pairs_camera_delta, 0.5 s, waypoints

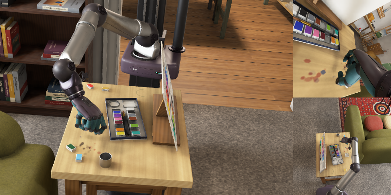R -201 125 1285, -17 93 34, 92 27 -28, 22, tips 17 22 106, 16 73 108, 6 44 75, -10 40 66, -21 39 60. Base. Camera 818, 9 -85 -52

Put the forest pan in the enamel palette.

position x=-54 y=+31 z=-56 rotation rx=-8.4 ry=+13.7 rz=+12.8 grip=+1 thumb thumb_x=+0 thumb_y=+0 thumb_z=+0 index index_x=+0 index_y=+0 index_z=+0 middle middle_x=+0 middle_y=+0 middle_z=+0 little little_x=-1 little_y=+0 little_z=-1 | base forward=+0 left=+0 turn_left=+0.0
